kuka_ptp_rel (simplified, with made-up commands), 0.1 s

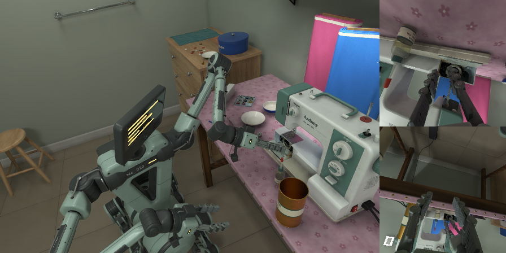R joints 86 37 -72 122 -91 49 -172, 452 118 733, 15 82 -55, -98 18 0, 55. L joints 7 135 16 139 -102 92 -38, 419 428 826, 45 76 -48, -87 24 -43, 26. Torso joints 29. Camera 814 -122 1445, -71 37 -60, 55 82 -14

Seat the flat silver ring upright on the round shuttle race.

L: PTP_REL {A1 -1.88, A2 0.92, A3 2.60, A4 -0.66, A5 1.55, A6 1.51, A7 1.25}
L: GRIP(30.9)
